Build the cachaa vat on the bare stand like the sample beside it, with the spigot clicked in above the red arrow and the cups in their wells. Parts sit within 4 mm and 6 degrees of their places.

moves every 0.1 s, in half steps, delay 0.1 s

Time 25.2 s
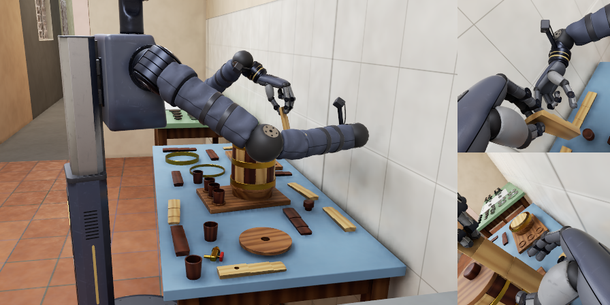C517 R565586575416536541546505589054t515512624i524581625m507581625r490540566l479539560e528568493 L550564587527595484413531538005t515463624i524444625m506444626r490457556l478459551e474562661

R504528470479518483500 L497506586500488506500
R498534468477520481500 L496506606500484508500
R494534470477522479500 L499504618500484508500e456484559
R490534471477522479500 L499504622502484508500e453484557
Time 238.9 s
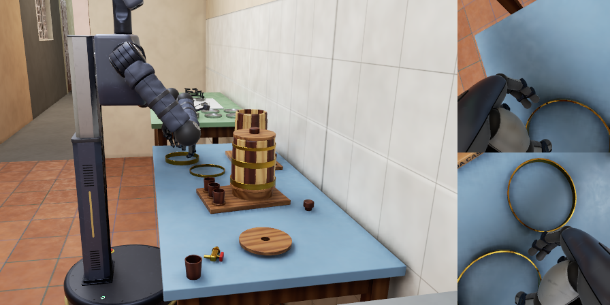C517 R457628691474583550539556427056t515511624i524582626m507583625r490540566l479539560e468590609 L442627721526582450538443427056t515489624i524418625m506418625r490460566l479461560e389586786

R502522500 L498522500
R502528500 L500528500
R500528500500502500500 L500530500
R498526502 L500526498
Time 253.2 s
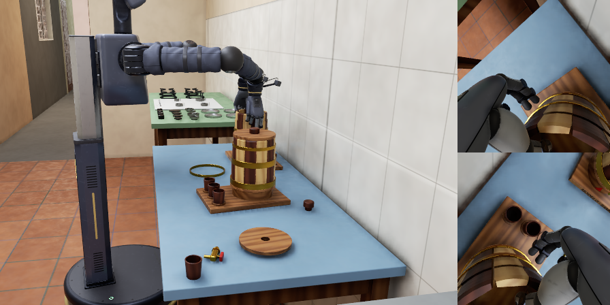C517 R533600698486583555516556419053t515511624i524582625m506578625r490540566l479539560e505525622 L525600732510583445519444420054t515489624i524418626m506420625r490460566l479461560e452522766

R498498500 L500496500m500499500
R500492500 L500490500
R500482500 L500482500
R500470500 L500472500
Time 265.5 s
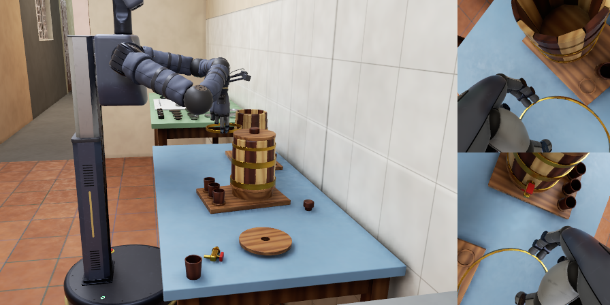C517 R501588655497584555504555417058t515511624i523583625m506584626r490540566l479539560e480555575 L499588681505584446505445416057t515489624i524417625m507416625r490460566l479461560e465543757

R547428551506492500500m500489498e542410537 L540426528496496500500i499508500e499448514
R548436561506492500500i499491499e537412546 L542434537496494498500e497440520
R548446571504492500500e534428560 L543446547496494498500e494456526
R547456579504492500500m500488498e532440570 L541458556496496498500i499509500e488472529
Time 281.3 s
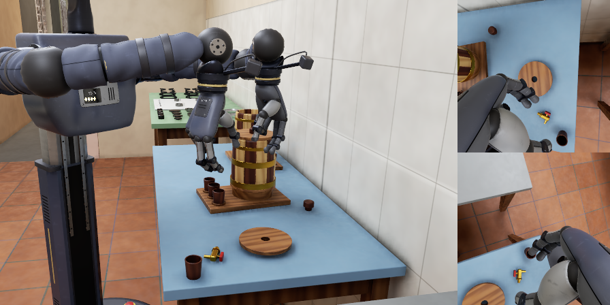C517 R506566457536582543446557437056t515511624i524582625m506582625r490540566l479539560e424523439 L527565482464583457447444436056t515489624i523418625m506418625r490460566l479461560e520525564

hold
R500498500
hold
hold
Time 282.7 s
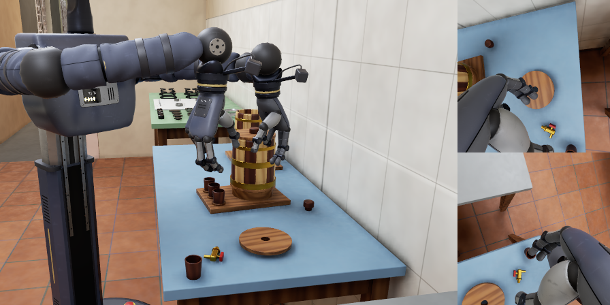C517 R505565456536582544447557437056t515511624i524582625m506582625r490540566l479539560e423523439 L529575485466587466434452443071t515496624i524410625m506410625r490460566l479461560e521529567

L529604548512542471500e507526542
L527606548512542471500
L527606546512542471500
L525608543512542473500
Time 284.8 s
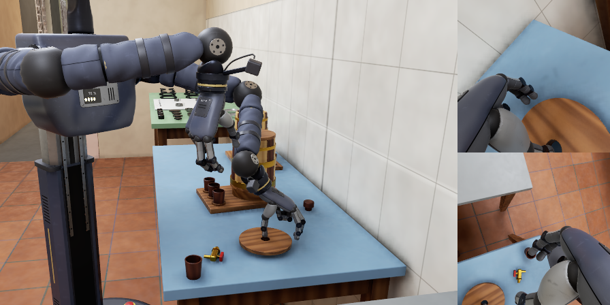C517 R505565456536582544447557437056t515511624i524582625m506582625r490540566l479539560e424523439 L543638508500600500400500503071t515496624i523410625m506410625r490460566l479461560e520551580

L500514500
hold
hold
hold
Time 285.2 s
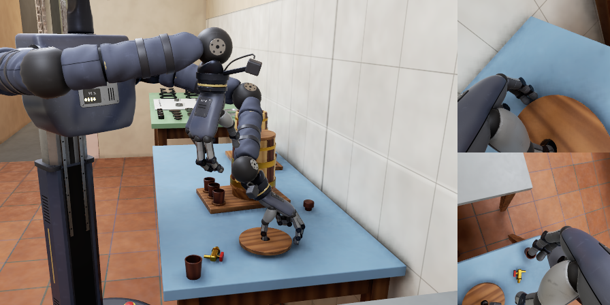C517 R505565456536582544447557437056t515511624i524582625m506582625r490540566l479539560e424523439 L543641508500600500400500503071t515496624i523410625m506410625r490460566l479461560e519553579

R496508498498496500500 L500500500t500494500i500505500m500505500
R492518498494492500500
R486532497490486503500 Lt500494500i500505500m500505500
R480542493488482503500 Lt500495500i500505500m500505500
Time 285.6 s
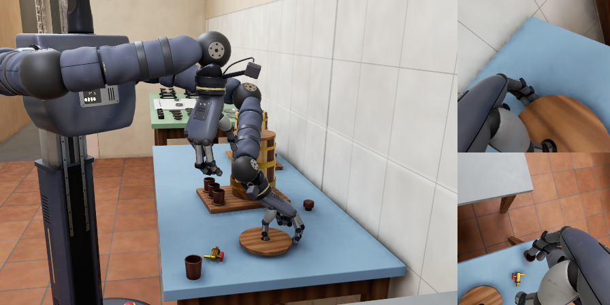C517 R504568456534584543449555434056t515511624i524582625m506582625r490540566l479539560e423524438 L543641508500600500400500503062t515492624i523414625m506414625r490460566l479461560e519553579

R471554492484476505500 Lt500496500i500505500m500505500
R463560492482472505500 Lt500501500i500505500m500505500
R455560493480470505500 Lt500496500i500502500m500502500
R452560495480470503500e471512478 Lt501486499i500505500m500504499r500500498l500500498
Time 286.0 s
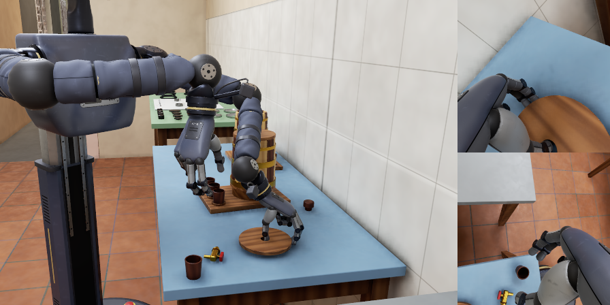C517 R497580454524589538461544419056t515511624i524582625m506582625r490540566l479539560e419528435 L543641508500600500400500503058t515491624i524418626m506418625r490460566l479461560e519553579

R450558499478470503500 L498494500t502477497i499508499m500507498r500500497l501500497
R450558505478470505500 L500488500t502477497i499509499m500509498
R457560513480470505500 L500474502t501477497i499512499m500512498r500500497l501499497
R465564518480470505500 L500460504r500500497
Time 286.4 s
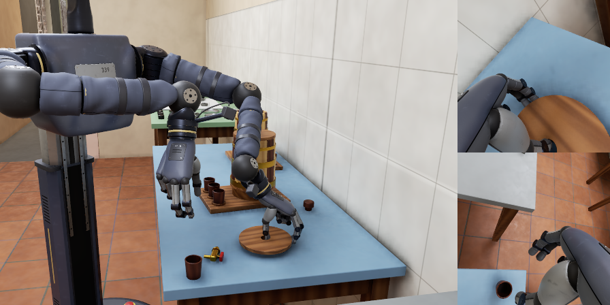C517 R486593454514595527480530407056t515511624i524582625m506582625r490540566l479539560e413531430 L543639508500600500400500503055t515488624i524418625m506418625r490460563l479461557e519552580

R478566525480470505500 L499436510500498500500l500500498
R488568531480470505500 L497416518r500500497l500500498e512454533
R500568536478470505500 L496402534500498500500e511448547
R510568537480470505500 L495394546500496500500r500499497l500499498e508446564
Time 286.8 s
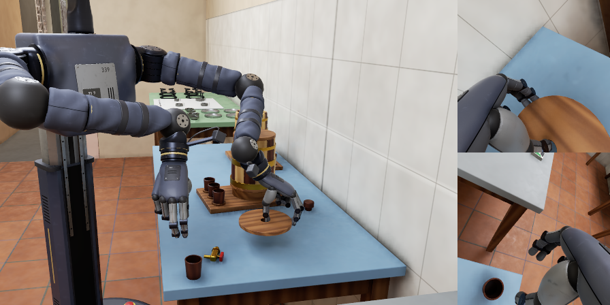C517 R482608458505599515501515401056t515511624i524582625m506582625r490540566l479539560e414536431 L543625511501600500400501502054t515488624i524419626m507419625r490460560l479460554e521546585

R516564535482472503500 L494392559500496502500e503446574
R516560531484476503500 L496392566500496502500e497446578
R513548523488482503500 L496394572500496502500r499499498l500499498e489450585
R509538515492490500500 L497398580500496502500e481456587
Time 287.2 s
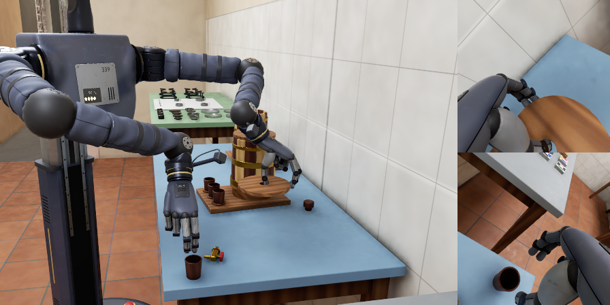C517 R485622465500600503520503402056t515511624i524582625m506582625r490540566l479539560e422542439 L542602524501600499400501498054t515488624i524419626m507419625r490459558l479459552e522534600

R506524508496494498500 L497404588502496500500
R500516504498498500500 L498412594502496500500
L500416598500496502500
L502422604500496502500
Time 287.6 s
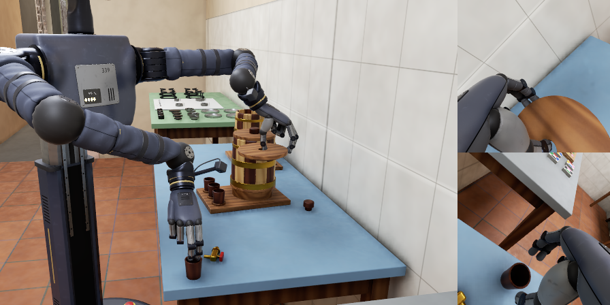C517 R486626467500600500524500403056t515511624i524582625m506582625r490540566l479539560e425546442 L541582543501600500400501496054t515488624i524419626m507419625r490458556l478458551e516527620

L503430608502496502500
L501436612502494500500
L501442614500494500500
L501448616
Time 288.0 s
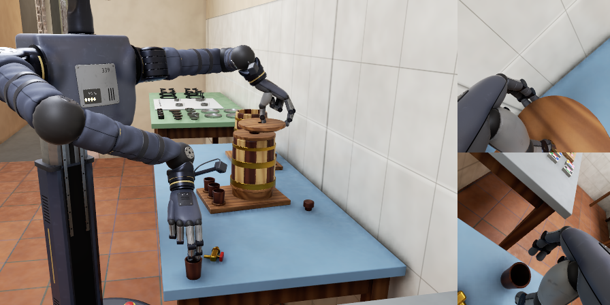C517 R486626467500600500524500403056t515511624i524582625m506582625r490540566l479539560e425546442 L542567566501600500400501492054t515488624i524419626m507419625r490458556l478458551e502527641

L501454620500496502500
R500500500 L501460622
L502466624502496500500e411534550
L502472624502496500500e416538539
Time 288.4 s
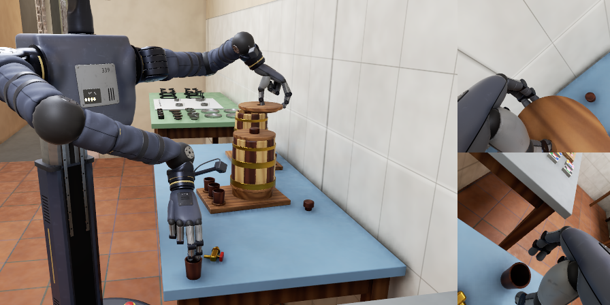C517 R486626467500600500524500403056t515511624i524582625m506582625r490540566l479539560e425546442 L542557596501600500401501489054t515488624i524419626m507419625r490458556l478458551e477534660

L502478624500494500500e420534531
L502484626e425530523
L502488626500496500500e429526518
L500494628502496500500e439522512
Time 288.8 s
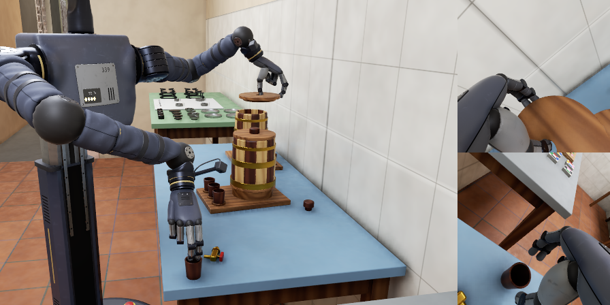C517 R486626467500600500524500403056t515511624i524582625m506582625r490540566l479539560e425546442 L542554619501600499401501486054t515488624i524419626m507419625r490458556l478458551e464539664

L498500628502496500500e440518510
L498502628502496500500e452516505
L498508626500494500500e460514502
L498512626e466510502
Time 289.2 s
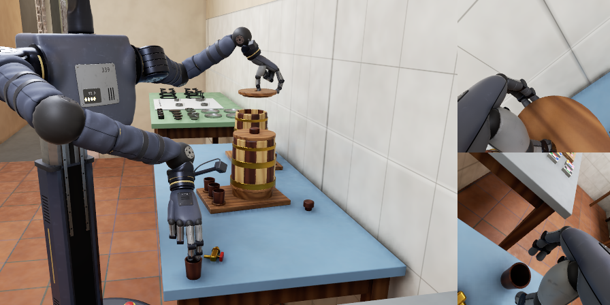C517 R486626467500600500524500403056t515511624i524582625m506582625r490540566l479539560e425546442 L542554647501600500402501483054t515488624i524419626m507419625r490458556l478458551e451544666

L498518626502496500500e474506502
L498522624502496500500e484510499
L495526623502494500500t502477497r500499500
L495532623
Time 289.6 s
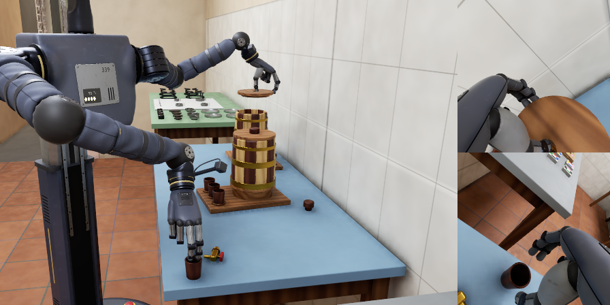C517 R486626467500600500524500403056t515511624i524582625m506582625r490540566l479539560e425546442 L541559675501600500402501480054t515488624i524419626m507419625r490458556l478458551e446546666

L495536623502496500500
L495538621500496500500
L495542615500496500500
L494544605502496500500
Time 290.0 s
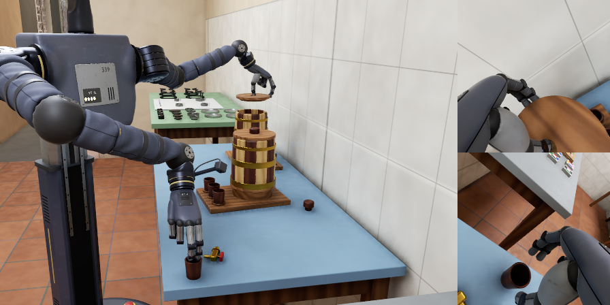C517 R486626467500600500524500403056t515511624i524582625m506582625r490540566l479539560e425546442 L540567701501600499403500477054t515488625i524419626m507419625r490457556l478458551e447546666

L495542584502496500500
L498538560
L500528534502498500500
L501516514
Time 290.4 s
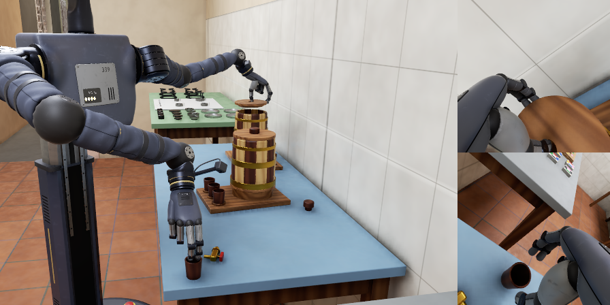C517 R486626467500600500524500403056t515511624i524582625m506582625r490540566l479539560e425546442 L538576718501600499403501474054t515488625i524419626m507419625r490457556l478458551e453545666

L500506504
hold
hold
hold
R500506500 L502502498500500502500
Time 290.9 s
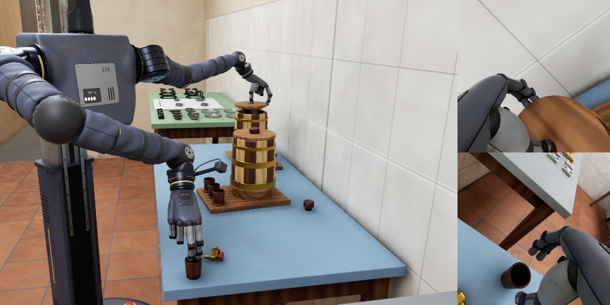C517 R486626467500600500524500403056t515511624i524582625m506582625r490540566l479539560e425546442 L539578719501600500403501474054t515488625i524419626m507419625r490457556l478458551e455545666

R500514500 L502506498
R500522500 L504510498498500502500
R500526500e502510506 L504516500498500504500
R500528500e504510508 L504516500
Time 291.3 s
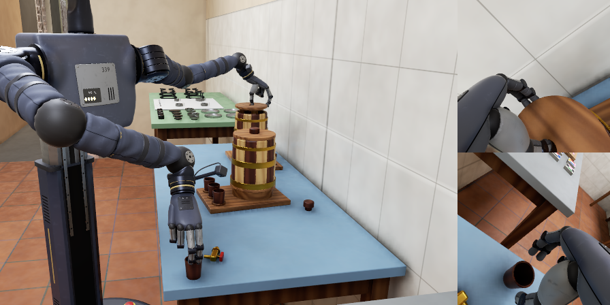C517 R486630467500600500524500403056t515511624i524582625m506582625r490540566l479539560e425547443 L539580719499600500403499474054t515488625i524419626m507419625r490457556l478458551e455545665

R500528498 L502514498498500502500
R500522500 L500514498
R500514500 L500512498
R498508500 L500508500
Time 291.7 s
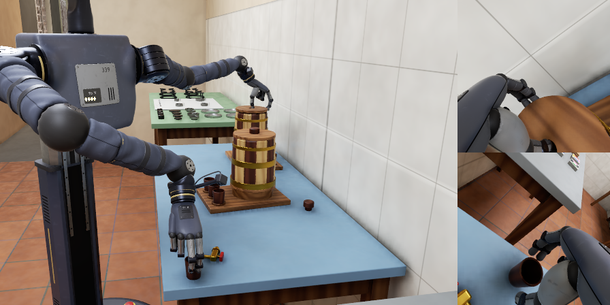C517 R486635467500600500524500403056t515511624i524582625m506582625r490540566l479539560e426550445 L540584719498600499403498474054t515488625i524419626m507419625r490457556l478458551e457546665

L500506500
hold
hold
L498500500500500500500
hold
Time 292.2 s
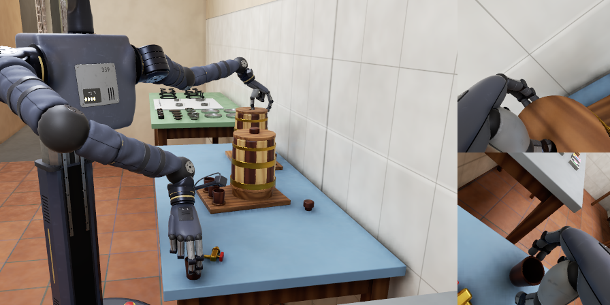C517 R486636467500600500524500403056t515511624i524582625m506582625r490540566l479539560e425551445 L540585719498600499403498474054t515488625i524419626m507419625r490457556l478458551e457547665

Rt500505500i500496500m500496500 Lt502482498i499509499m500508499
Ri500495500m500495500 Lt501494500i500503500m500503500
Rt500505500i500495500 Lt500501500i500499500m500499500
Rt500504500i500495500m500495500 Lt500502500i500498500m500498500
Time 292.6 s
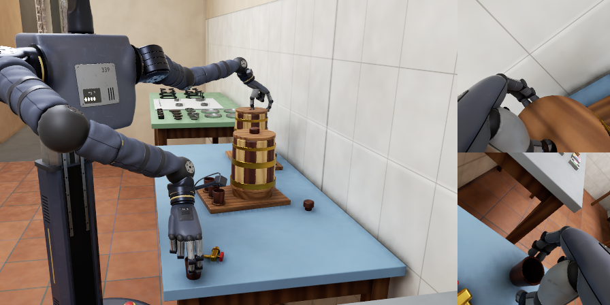C517 R486636467500600500524500403049t515514624i524579625m506579625r490540566l479539560e425551445 L540585719499600499403498474055t515489625i524418626m507418625r490457556l478458551e457547665

Rt500504500i500496500m500495500 Lt500503500i500497500m500497500
Rt499504500i500496500m500495500 Lt500504500i500496500m500496500
Rt499504500i500496500m500495500 Lt500506500i500493500m500493500r500500503l500501504
Rt500504500i500496500m500496500 Lr500501504l500501503
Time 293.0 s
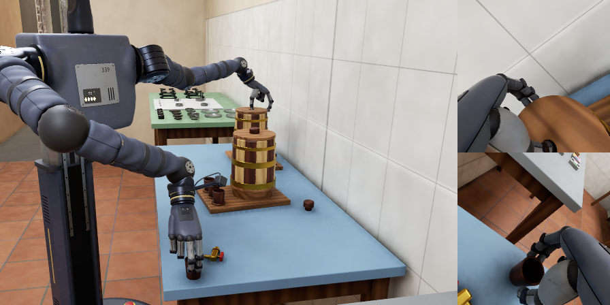C517 R486636467500600500524500403039t515519624i524574625m506573625r490540566l479539560e425551445 L540585719498600499403498474062t515492625i524415626m507415625r490457556l478458551e457547665

Rt500505500i500496500m500496500 Lr500502507l501502505
Rt500499500i500501500m500495500 Ll500500503
Rt500505499i500498500m500498500 Lr500499503l500500503
Rt501514497i499494499m500495498r500500498l500500498 Lr500500502l500500502
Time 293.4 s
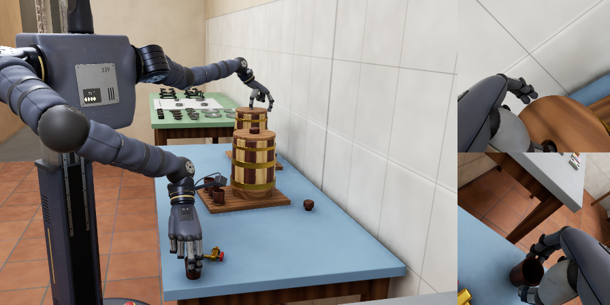C517 R486636467500600500524500403035t515520625i524571625m506569625r490540566l479539560e425551445 L540585719498600499403498474072t515497625i524410626m507410625r490459563l478460556e457547665

Rt501518496i499493498m500495497r500500497 Lr500500502
Rt501516497l501500497 Ll501500501
Rt501516497i499492499m500492498r500500497 Ll501500501
Rt501515497i499492499r500500497l501501497 L500492498r500501501
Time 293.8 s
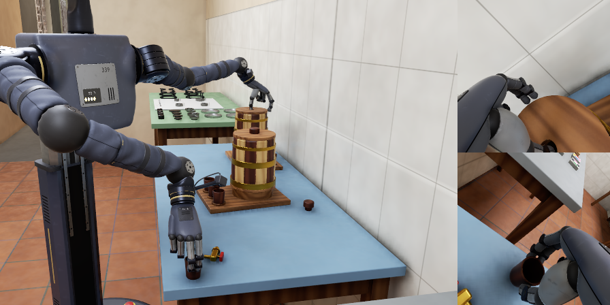C517 R486636467500600500524500403032t515523624i524571625m506569625r490540563l479539557e425551445 L540585719498600499403498474073t515497625i524410626m507409625r490459565l478460558e457547665

L500484498l500501501
Rm500492497r500500497l500500498 L498472492502502500500
Rl500500498 L497460484502508500500
R500496500r500501497l500500498 L492448464506516502500
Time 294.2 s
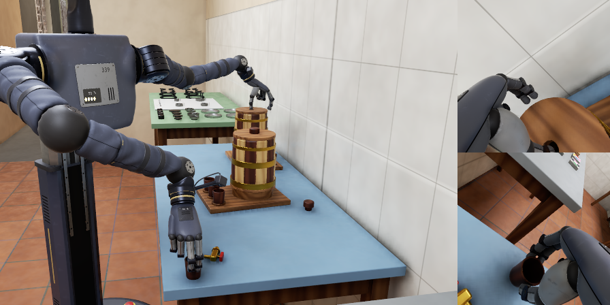C517 R486636467500600500524500403032t515523624i524571625m506569625r490540560l479540554e425551445 L540582718498600499403498474073t515497625i524410626m507409625r490460566l478461559e456546665

R500492500 L490440442510524503500
R500484498t501516496l500501498 L485438417512534503500
R498476498 L482440397514542505500e462504504
R498466498r499501499 L481446387516548505500
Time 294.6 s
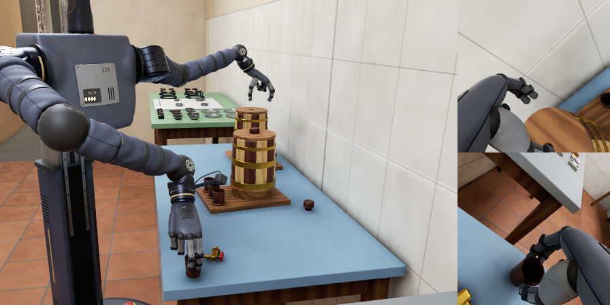C517 R486634467500600500524500403032t515523624i524571625m506569625r490541557l479540552e425550444 L538570707497600507400498491073t515497625i524410626m507409625r490460566l478461559e450544666

R494460498 L483450381516548507500
R482458495e489470481 L483456379515548509500
R468458494r500501499l500501500e480466473 L484464375513550509500
R451462489e470470466 L484470373513550509500
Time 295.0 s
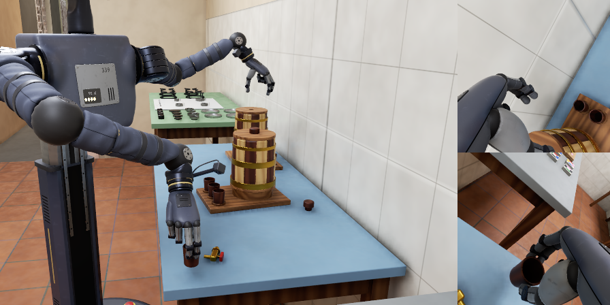C517 R484626466500600500524500403032t515523624i524571625m506569625r490542556l478541551e424545441 L534559682497598521404492525073t515497625i524410626m507409625r490460566l478461559e444543667

R437466488e460474460 L482476373515550509500
R427472484e451478459 L482482371513550509500
R425476485t501518496i499491498m500491497e450480461 L484486371513550509500
R431482486t501520495i499490498m499490497 L484494371511550509500
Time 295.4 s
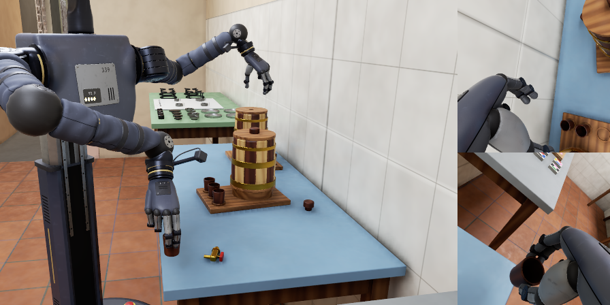C517 R472618464501600500524500403032t515523624i524571625m506569625r490543556l478542551e416539433 L531554656500595532420481557073t515497625i524409626m507409625r490460566l478461559e446541667

R441484488t502522494i499489497m499489496 L484500371511548511500
R457488491 L484506371511548511500e560482492
R474494496 L482510371511548511500e569484488
R488498497 L482516373509548511500e573480484
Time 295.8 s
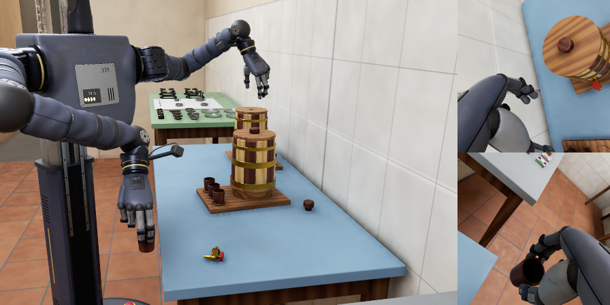C517 R459615461501600500524500403032t515523624i524570625m506569625r490543556l478542551e407537427 L527553628506592540446469579073t515497625i524410626m507409625r490460566l478461559e455537667

L480520375509548511500e579476477
L478526377509548511500e584478471
L478530377507548512500
L479534379507546514500
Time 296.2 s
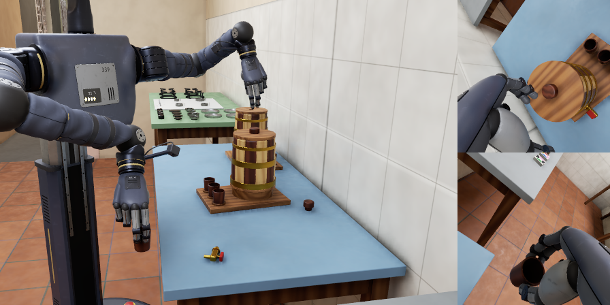C517 R457615461500600500524500403031t515523624i524570625m505569625r490543556l478542551e406537427 L524557602514589543480460589073t515497625i524409626m507409625r490460566l478461559e473533662

L479536381507546514500
L477542381505546514500
L475546383505548514500
L475550387503548516500e585490411
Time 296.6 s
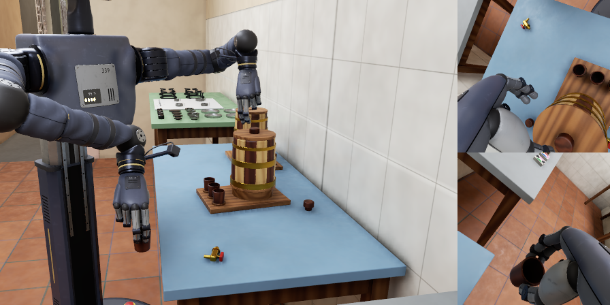C517 R457615461500600500524500403031t515523624i524570625m505569625r490543556l478542551e406537427 L519565576520588542516454588073t515497625i524409626m507409625r490460566l478461559e494528649

L475552389503546516500e580494399
L473556391503546516500e572498393
L473560391503546516500
L474562395501546518500
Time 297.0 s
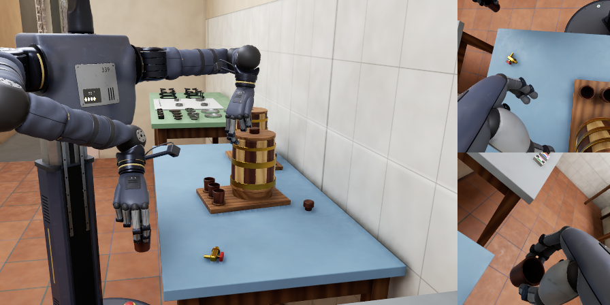C517 R457615461500600500524500403031t515523624i524570625m505569625r490543556l478542551e406536427 L514577551523590538550455574073t515497625i524409626m507409625r490460566l478461559e512526627

L474566397499546518500
L474570399499548520500
L474572401499548520500
L474574403499546520500e507542379
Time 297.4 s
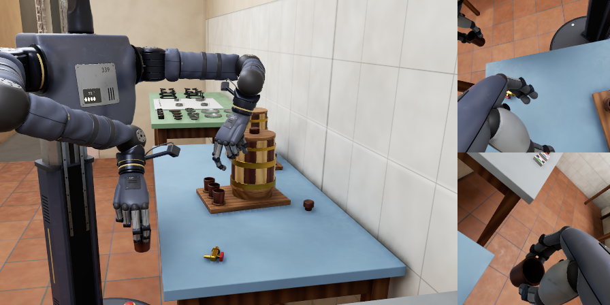C517 R457615461500600500524500403031t515523624i524570625m505569625r490543556l478542551e406536427 L508591529523592531578464551073t515497625i524409626m507409625r490460566l478461559e522532601

L474576405497546522500e496542376
L474580407497548524500
L477584411495548524500
L481584415495546524500
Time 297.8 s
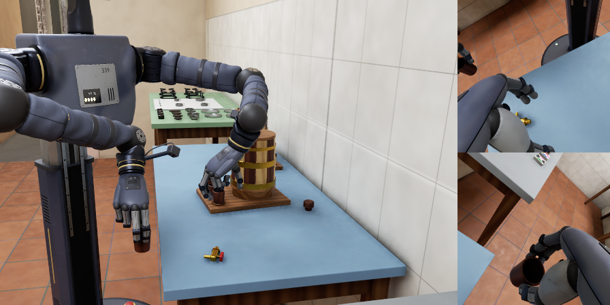C517 R457615461500600500524500403031t515523624i524570625m505569625r490543556l478542551e406537427 L503608508516596524596479520073t515497625i524409626m507409625r490460566l478461559e521542574

L483584423495544522500
L486574439495536518500
L491560454497526514500
L496540474498514508500
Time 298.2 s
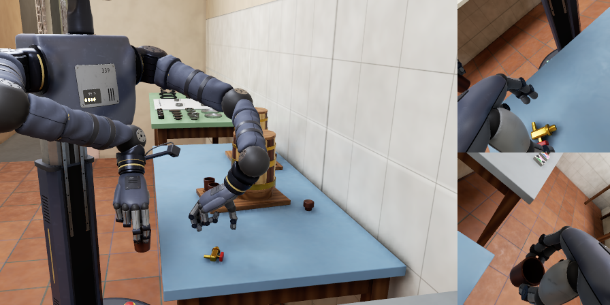C517 R457615460500600500524500403031t515523624i524570625m505569625r490543556l478542551e406537427 L498626491506598518599496490073t515497625i524409626m507409625r490460566l478461559e510555550

L497524490498506502500
L502512498
hold
hold
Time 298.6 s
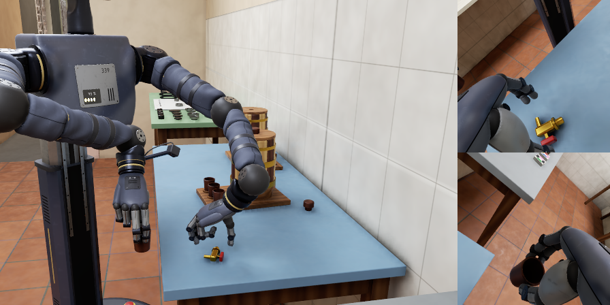C517 R457615461500600500524500403031t515523624i524570625m505569625r490543556l478542551e406537427 L498632488503599517598500483073t515497625i524409626m507409625r490460566l478461559e504559543

Rt501521494m501489496
hold
Lt500501500i499498500r500500501
L500500502t500506500i498493500m499495500r500502512l501501504
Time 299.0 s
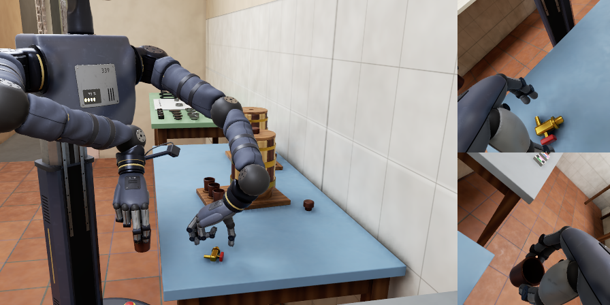C517 R457615461500600500524500403032t515523624i524570625m507569625r490543556l478542551e406537427 L498632488503599517599500483073t515497625i524409626m507409625r490460566l478461559e504559543

Lt500511499i498489499m498490500r499492537l501499526
Lt500513498i498490499m498486500r495456553l497476546
Li499492499m498489500r498432539l492441539
Lr499449516l492438516
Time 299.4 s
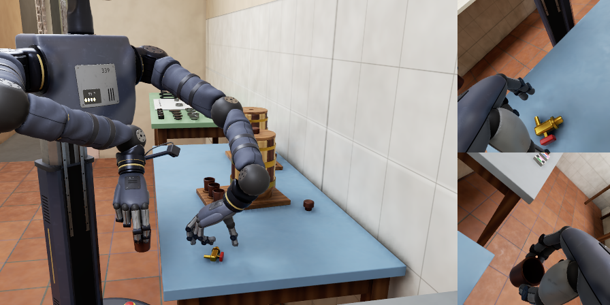C517 R457615461500600500524500403032t515523624i524570625m507569625r490543556l478542551e406537427 L498632488503599517599500483096t515509624i522397625m505397626r488437617l477451599e504559543

Lr501473500l496463498
Lr500491499l500487495
Lr500494499l501494497
hold
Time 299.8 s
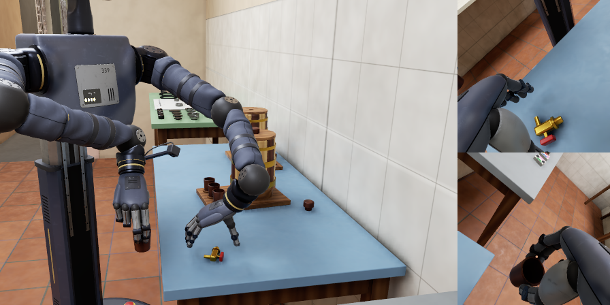C517 R457615461500600500524500403032t515523624i524570625m507569625r490543556l478542551e406537427 L498632488503599517599500483096t515512623i521394624m504394626r487395622l472399604e504559543

Lt500487502i500507501m500508500r500507500l500508504
Lt500483502i500511501m500512500r500512500
L500502500t500485501i500513501m500511500r500512500l500510504
L500504498t500490500i500511500m500511500r500511500l500506502
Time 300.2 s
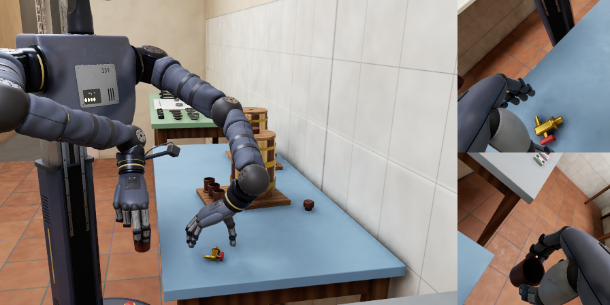C517 R457615461500600500524500403032t515523624i524570625m507569625r490543556l478542551e406537427 L498632488503599517599500483080t515499625i521404626m504403626r488403622l472405607e504559543

Rt502522495 L500504498500502500500t500496500i500504500m500510500r500505500
L500504500t500497500i500503500m500505500r500505500l500503501
L498504500t500499500i500499500m500499500r500504500
L500504500t500494500i500503500m500499500r500504500
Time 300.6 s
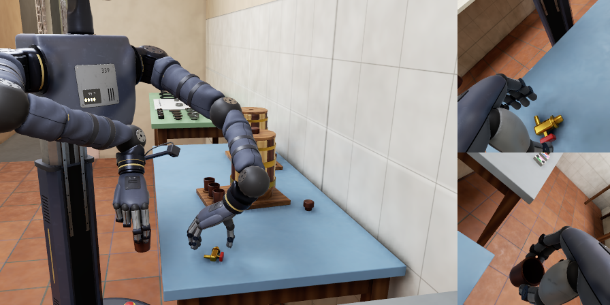C517 R457615461500600500524500403032t515523624i524570625m507569625r490543556l478542551e406537427 L498633488503599517598500482065t515492625i521411626m504413626r488411622l472411609e503559542

L500504500t500499500i500501500m500503500
L500504500498500502500t500497500i500502500m500502500
L500504498t500489499i500506500m500505499
L500504500t500502500i500502500m500501500
